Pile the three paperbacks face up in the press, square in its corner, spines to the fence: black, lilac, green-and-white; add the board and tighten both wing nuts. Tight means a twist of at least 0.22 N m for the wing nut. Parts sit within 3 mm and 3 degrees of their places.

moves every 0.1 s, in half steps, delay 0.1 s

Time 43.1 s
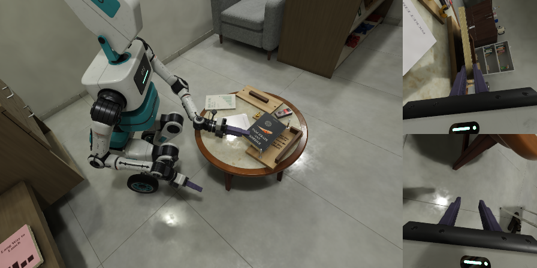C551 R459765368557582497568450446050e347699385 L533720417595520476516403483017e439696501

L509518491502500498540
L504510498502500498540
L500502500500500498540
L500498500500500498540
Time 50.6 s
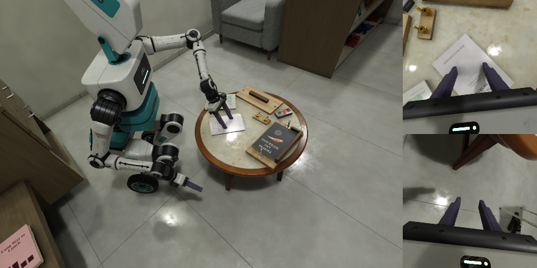C551 R459765369557582497568450446050e347700385 L506736455537591479450500413070e468643535

L422510518503500506500e496498513
L422512518503500508500e495502511
L422512518
L422510518503500508500
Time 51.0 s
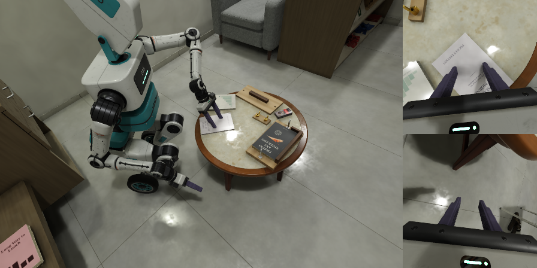C551 R459765369557582497568450446050e347700385 L490736458534592480450500413070e467642539

L422510518
L422512518503500508500
L424512518503500508500
L431510515
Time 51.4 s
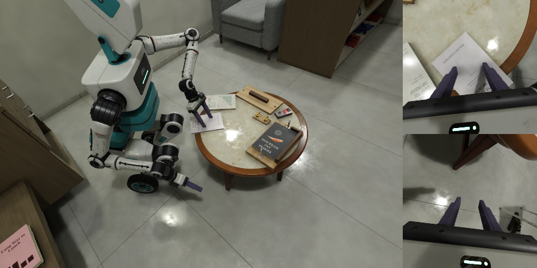C551 R459765369557582497568450446050e347700385 L475736461532593481450500413070e466644542

L445510513503500506500
L467510508
hold
L490510503
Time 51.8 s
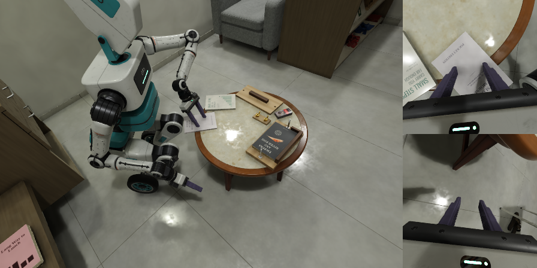C551 R459765369557582497568450446050e347700385 L467736463531593482450500413070e465646543

hold
L490506503
L492488503
L498464496497498504483
L507444475483494506500
L513440456467490508500
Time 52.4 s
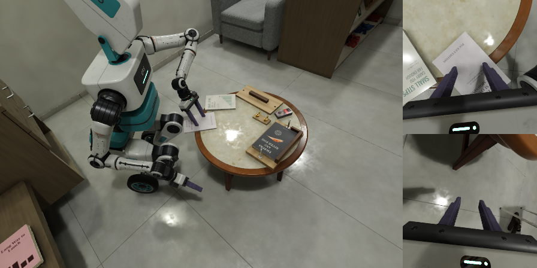C551 R459765369557582497568450446050e347700385 L466733463530594481450499413070e465644544

L517444443459488511500
L518446437453488512500
L520448437451486510500
L520448439453486510500
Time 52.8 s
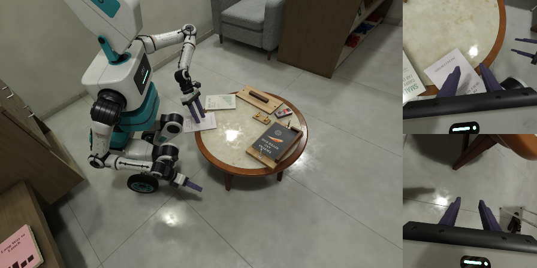C551 R459765369557582497568450446050e347700385 L469720451525587458459470414053e461642552

L521448441453486510500
L521448445453486510500
L521454457453488510500
L520460471453488510500
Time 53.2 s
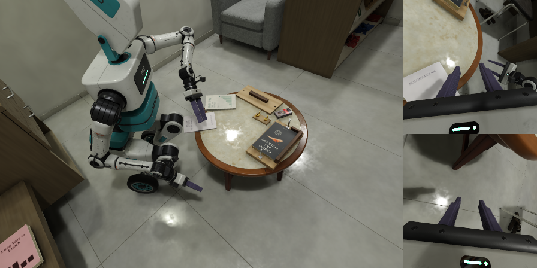C551 R459765369557582497568450446050e347700385 L474709439525570433472439426053e456648558

L520468495453488508500
L518474516453490508500
L517484536453490508500
L515492551454492506500
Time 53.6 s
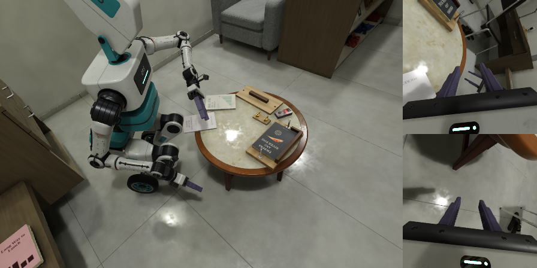C551 R459765369557582497568450446050e347700385 L478701437527544415483415450053e445657567

L503504568456494506500
L488516578459498507500
L468532579469504508500
L453542573481510507500
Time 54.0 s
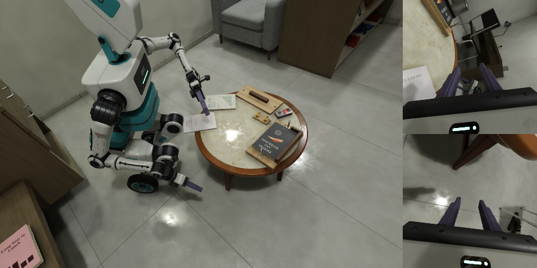C551 R459765369557582497568450446050e347700385 L479702451529517406490403480053e429661577

L444548568489512507500
L442550566491512507500
L440552566491512507500
L440552566491514507500
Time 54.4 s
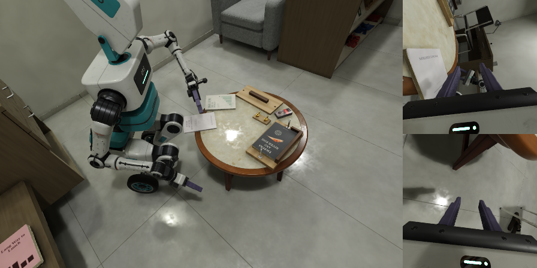C551 R459765369557582497568450446050e347700385 L467712467521508403494401491053e422659581

L442552568491514507500
L446554563491512505500
L458562548493510505500
L472568530e515540476
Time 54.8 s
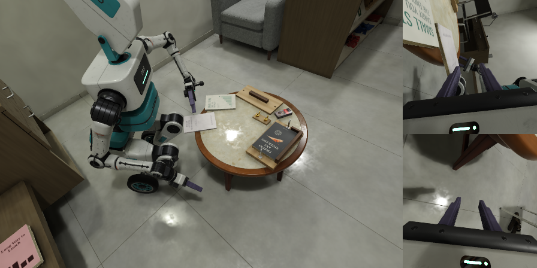C551 R459765369557582497568450446050e347700385 L455724481512502401499400498053e419661581

L486562514
L497548504500502500500
L502528500
hold
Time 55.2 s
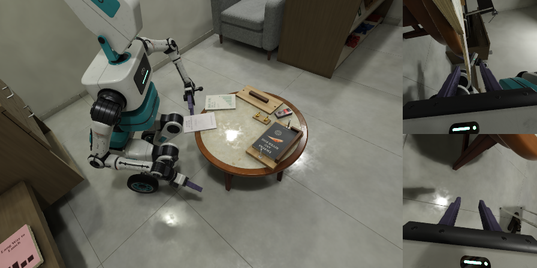C551 R459765369557582497568450446050e347699385 L451737486509500400500400500053e422670576

hold
hold
L502500484
L502500466
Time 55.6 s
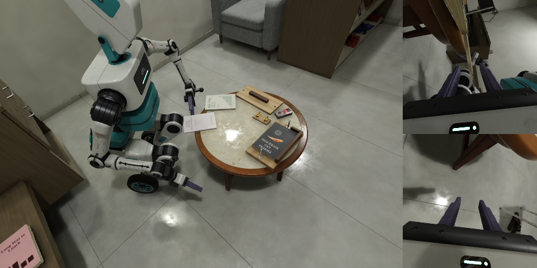C551 R459765369557582497568450446050e347699385 L451738486509500400500400500053e422671575

L503500457
L503500457
L501500464
L500500472
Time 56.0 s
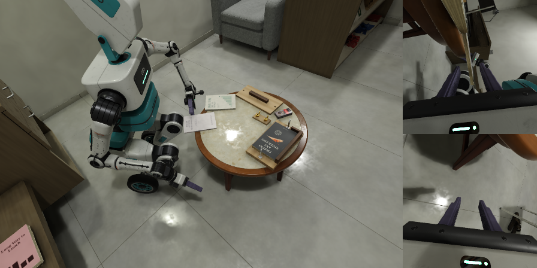C551 R459765369557582497568450446050e347699385 L451738477509500400500400500053e424673574

L502500484500502500500
L501500494
hold
L500500500500500500460
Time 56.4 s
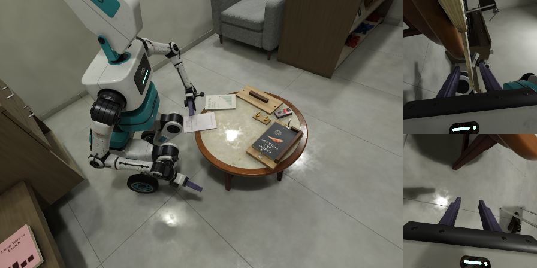C551 R459765369557582497568450446050e347699385 L452738473508500400500400500053e424674572

L500500502500500500460
L500500502500500500460
L500500500500500500460
hold
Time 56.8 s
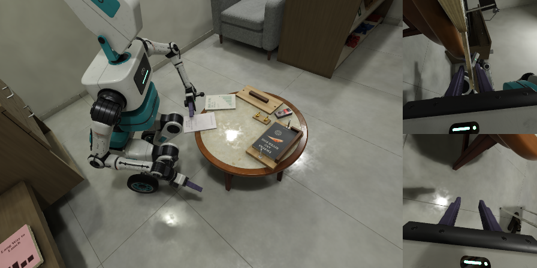C551 R459765369557582497568450446050e347699385 L452738473508500400500400500019e424674572

hold
hold
hold
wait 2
L500478500
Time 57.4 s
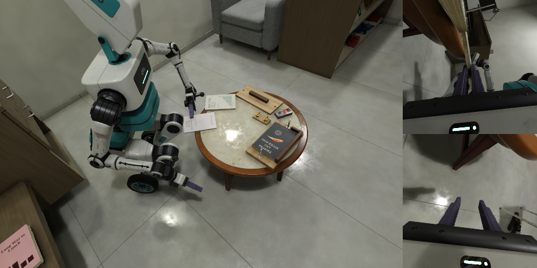C551 R459765369557582497568450446050e347699385 L452738473508500400500400500009e424674572

L504454498500498500500
L520438483502498498500
L538434467505496495500e512464515
L552440453507496495500
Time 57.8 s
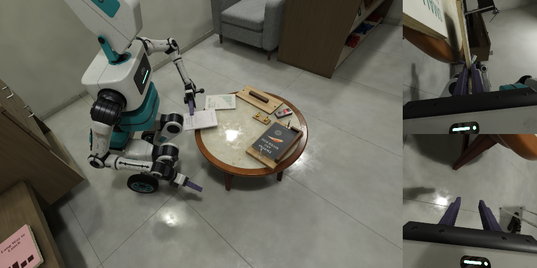C551 R459765369557582497568450446050e347699385 L455729471509502400499400498009e423669576

L563450443509494493500
L571456438507492493500
L573460440507490495500
L575466442507488495500
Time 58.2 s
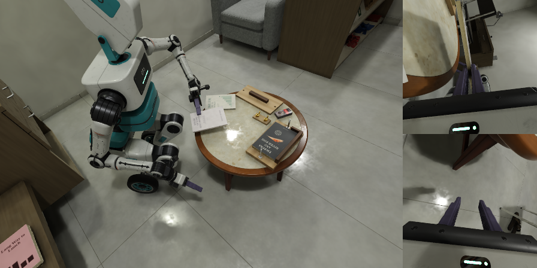C551 R459765369557582497568450446050e347700385 L469718458514508401496401491009e429664576

L577468444507486495500
L582472445507484495500
L584474445505482495500
L588476448504480498500
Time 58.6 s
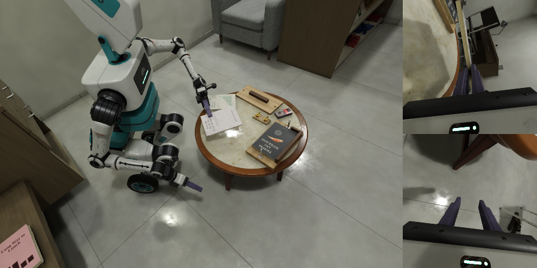C551 R459765369557582497568450446050e347700385 L486712446525514404494401484009e436666570

L591480452504478499500
L595484456502474500500
L597490457500472502500
L598500463501468504500
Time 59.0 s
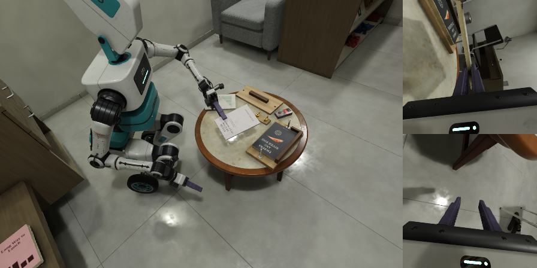C551 R459765369557582497568450446050e347700385 L506707435541516410497402481009e442674560

L599512469499466506500
L598526477497466508500
L591536484495466511500e473572403
L569536491497472510500e471560413
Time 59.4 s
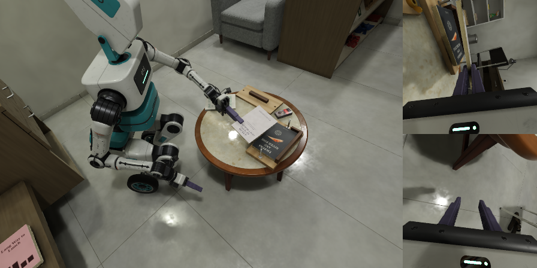C551 R459765369557582497568450446050e347700385 L527710428560519422508402482009e442688543

L546530496497480506500e478538436
L524516499498488502500
hold
hold
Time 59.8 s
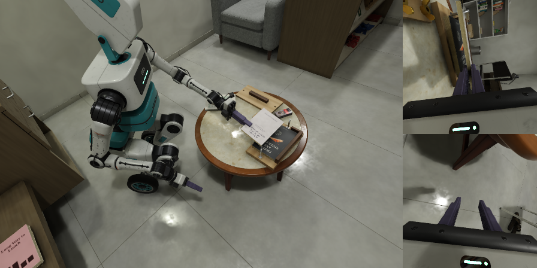C551 R459765369557582497568450446050e347699385 L535715427568521430515402486009e438696529

hold
L514508486
L529516472
L534518463502500500500
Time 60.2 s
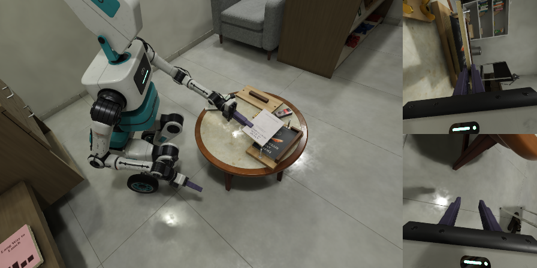C551 R459765369557582497568450446050e347699385 L538716425568520430514402486009e438696528

L530518466
L520518479
L509518493500500500540
L504512499500500500540
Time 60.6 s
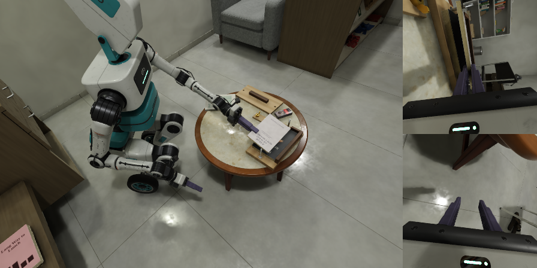C551 R459765369557582497568450446050e347699385 L543721420568522430515402484009e444693519

L500502498500500500540
L498500500500500500540
L498502500500500500540
L500502500500500500524
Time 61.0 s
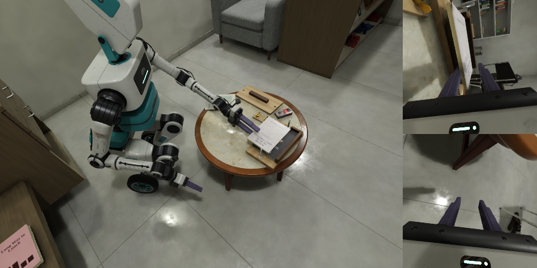C551 R459765369557582497568450446050e347699385 L543721420568521430515402485049e445693519

hold
hold
hold
hold
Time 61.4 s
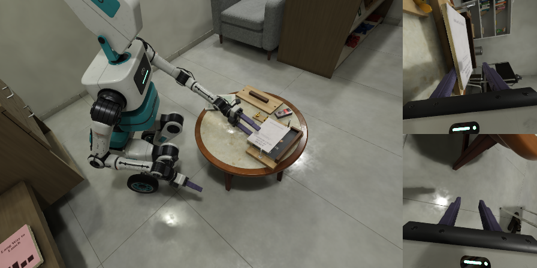C551 R459765369557582497568450446050e347699385 L543721419568521430515402485071e445693518

L498500502
L491500509
L482502518
L475500527
L474498530
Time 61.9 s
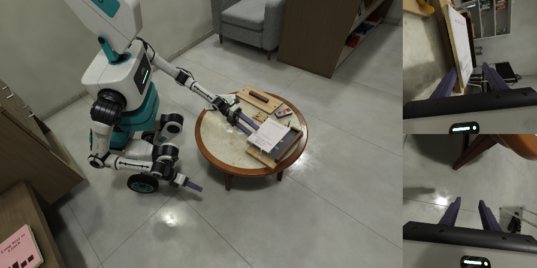C551 R459765369557582497568450446050e347699385 L541722421568522430515402484071e443694521

L487490524
L504480514
L513474510
L515476506
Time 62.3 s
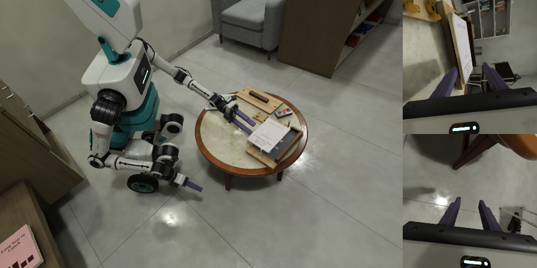C551 R459765369557582497568450446050e347699385 L538719426568522430515402485071e440695527

L521488493
L532496480
L537500473
L537500475
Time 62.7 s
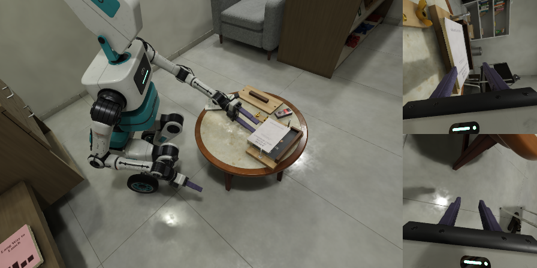C551 R459765368557582497568450446050e347699385 L543716425568521430515402485071e445691525

L537500487
L537500503
L532500512
L526500513
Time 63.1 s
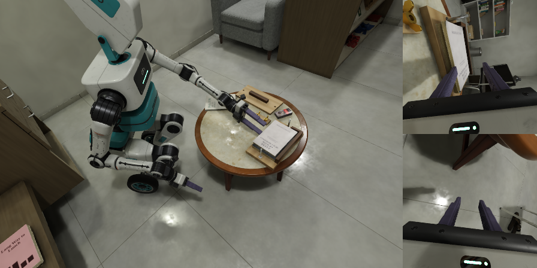C551 R459765369557582497568450446050e347699385 L551716422568521430515402485071e452685520

L521500505
L516500498500498500500
L505496507
L485492512
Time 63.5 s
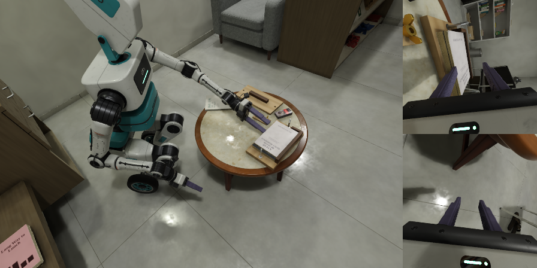C551 R459765369557582497568450446050e347699385 L556716424568522430515402485071e456680519

L488494514
hold
hold
hold
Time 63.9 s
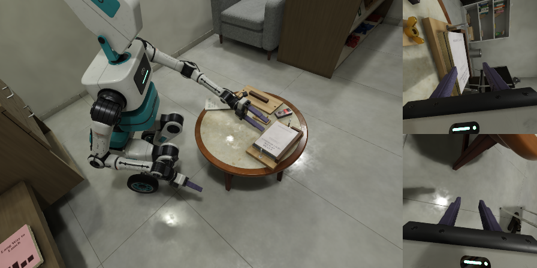C551 R459765369557582497568450446050e347699385 L554715426569521430515402485071e454682522

L498478500
L497456506500500500487
L484446530498504498500
L469450558498506498500
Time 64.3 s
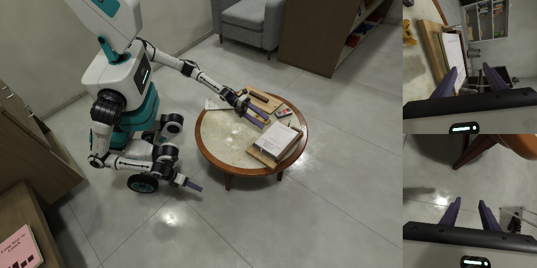C551 R459765369557582497568450446050e347699385 L553709427568521430515402485070e454682524

L459458576496508497500
L454468583496508497500
L451480587496508497500
L447488587494510497500
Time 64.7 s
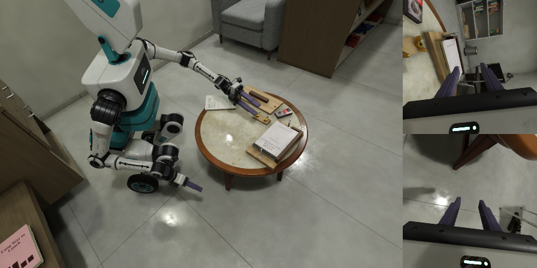C551 R459765369557582497568450446050e347699385 L544700444565518427512402487058e450677545

L447496587494510497500
L447502587496510499500
L444508586496508499500e461448572
L442510586496508497500e458454562
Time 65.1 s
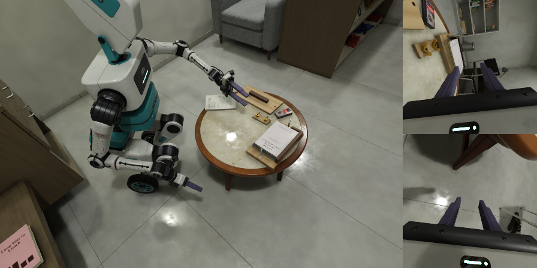C551 R459765369557582497568450446050e347699385 L533700463561514422509401489058e442669564

L442512584496508497500
L440514582496508497500
L440518580496508499500
L438518581496508499500
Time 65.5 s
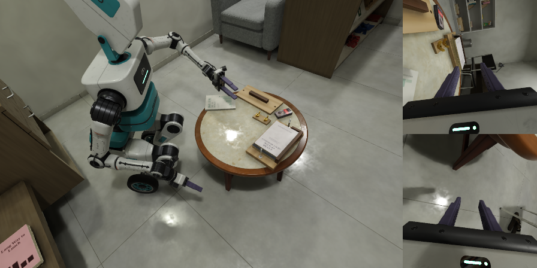C551 R459765369557582497568450446050e347699385 L520703481557510419507401492058e431660576

L438520579496508497500
L435522577496508497500
L435524575496508497500
L435526575498508496500
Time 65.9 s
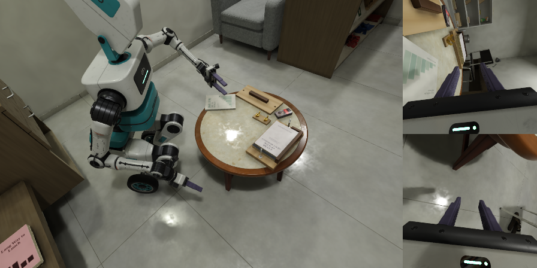C551 R459765369557582497568450446050e347699385 L506707498553507415504400495058e421655583

L434532571498508498500
L436536569496506499500
L436540567496506497500
L436544565496508497500e496510499
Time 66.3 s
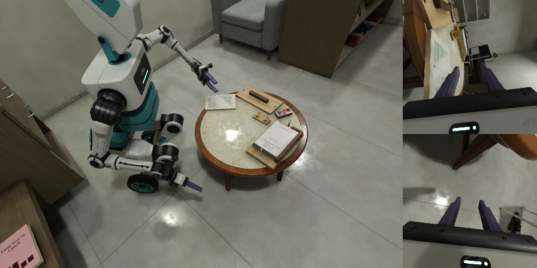C551 R459765369557582497568450446050e347699385 L492714514549504413502400497058e414653586

L435550561498508498500e503518496
L441552556498506498500
L453562544498504498500
L471568528498504498500
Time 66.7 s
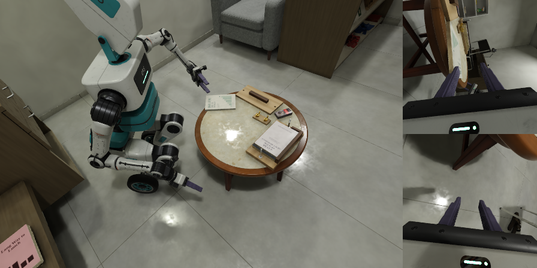C551 R459765369557582497568450446050e347700385 L479725527545501410501400499058e414656585

L487562512
L496548502
L500528498
hold
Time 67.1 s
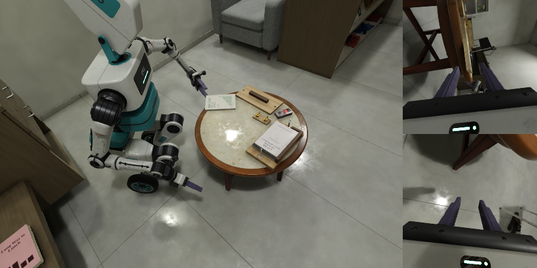C551 R459765369557582497568450446050e347700385 L476737529543500410500400500058e417668579

hold
hold
L510500483
L519500463
L524500453
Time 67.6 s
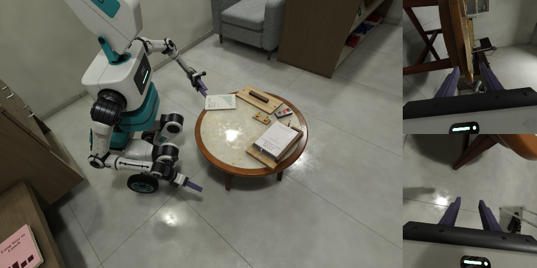C551 R459765369557582497568450446050e347700385 L476738528543500410500400500058e417669578

L524500453
L521500459
L514502470
L508502483
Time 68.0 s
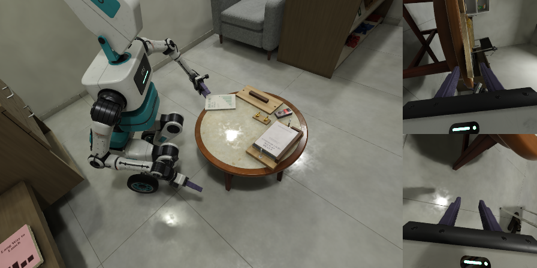C551 R459765369557582497568450446050e347700385 L481738518543500410500400500058e419670577

hold
hold
L498500502500500500460
L498500502500500500460
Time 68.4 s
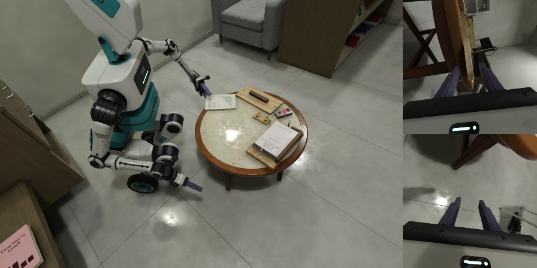C551 R459765369557582497568450446050e347700385 L482738516543500410500400500058e420670577

L500500500500500500460
L500500500500500500460
L500500500500500500465
hold
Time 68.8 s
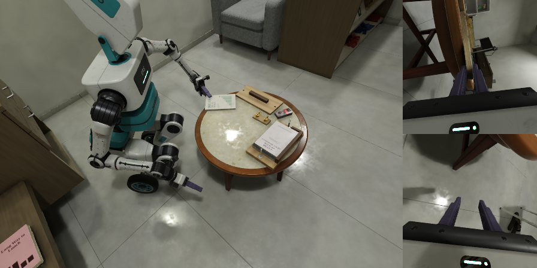C551 R459765369557582497568450446050e347700385 L482738516543500410500400500018e420670577

hold
hold
L500500500
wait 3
L500476500
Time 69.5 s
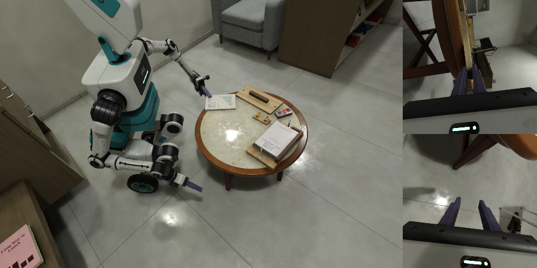C551 R459765369557582497568450446050e347700385 L482738516543500410500400500013e420670577

L503450496
L519436471500492500500e489448528
L531438444500486500500
L540448422502480500500
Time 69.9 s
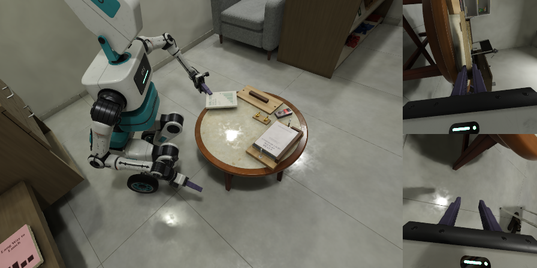C551 R459765369557582497568450446050e347700385 L485728512547502412501400498013e417663581

L547458413504478499500
L549464409504478499500
L549468409504478499500
L549472407504476499500
